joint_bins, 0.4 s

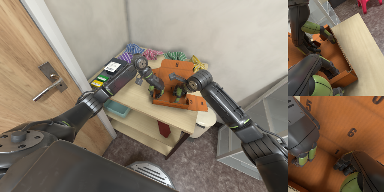R joints 54 17 -56 91 41 -84 50, 517 -6 833, -22 14 -96, 96 18 -20, 58, tips 15 12 124, 21 81 125, 4 89 127, -13 82 122, -27 84 109. L joints 45 24 -36 85 69 -88 -42, 501 109 823, -5 6 -100, -19 98 7, 10, tips 16 -33 124, 23 -59 124, 6 -57 124, -10 -43 54, -22 -41 51. Torso joints 371. Base. Camera 93 27 1333, 59 22 -78, 35 -94 0

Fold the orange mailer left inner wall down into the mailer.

128 141 145 158 132 124 139 241 128 114 128 128 142 128 128 136 126 128 142 128 128 139 125 128 128 128 129 128 128 128 29 128 129 128 128 129 128 128 127 128 128 128 128 128 128 128 128 128 128 128
